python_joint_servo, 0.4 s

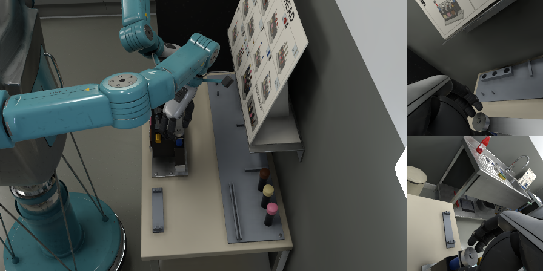R joints 99 -1 -107 58 111 -113 -166, 468 -79 178, -1 0 -100, -72 -69 0, 36, tips 15 22 124, 24 72 125, 6 72 126. L joints 105 23 -110 114 63 -97 132, 469 123 179, 1 0 -100, -77 -64 -1, 35, tips 15 -22 124, 24 -72 126, 6 -71 125. Torso joints 325. Base. Camera 447 -846 1075, 7 64 -77, 100 -9 2
right.servo_j([1.734, -0.012, -1.876, 1.011, 1.936, -1.972, -2.901])
right.gripper.move(0.036)
right.move_thumb(0.015, 0.022, 0.124)
right.move_index(0.024, 0.072, 0.125)
right.move_middle(0.006, 0.072, 0.126)
left.servo_j([1.838, 0.398, -1.914, 1.988, 1.093, -1.687, 2.308])
left.gripper.move(0.035)
left.move_thumb(0.015, -0.022, 0.124)
left.move_index(0.024, -0.072, 0.126)
left.move_middle(0.006, -0.071, 0.125)
torso.move(0.325)
base.move(0.000, 0.000, 0.000)

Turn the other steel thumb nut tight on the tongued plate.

right.servo_j([1.734, -0.013, -1.876, 1.009, 1.935, -1.972, -2.902])
right.gripper.move(0.026)
right.move_thumb(0.015, 0.027, 0.124)
right.move_index(0.024, 0.068, 0.125)
right.move_middle(0.006, 0.067, 0.126)
left.gripper.move(0.024)
left.move_thumb(0.015, -0.028, 0.124)
left.move_index(0.024, -0.065, 0.126)
left.move_middle(0.006, -0.067, 0.125)
